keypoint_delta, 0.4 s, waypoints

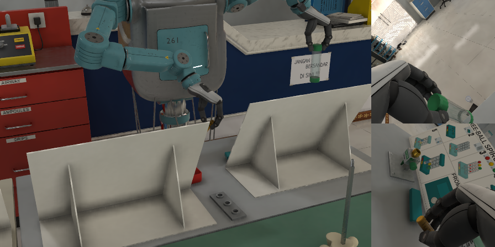R 63 574 1392, -2 99 -15, 90 -4 -43, 10, tips 15 32 124, 24 56 125, 6 57 126. L 423 358 1515, 0 100 0, -96 0 -28, 24, tips 16 -27 124, 23 -67 125, 6 -66 125. Base. Camera 684, -1 38 93, 100 3 0

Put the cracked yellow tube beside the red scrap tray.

R491578505494496481478498491t500505499i499498500m500497499 L500500500514499504486499496t499485496i499506498m501507498 B500500500
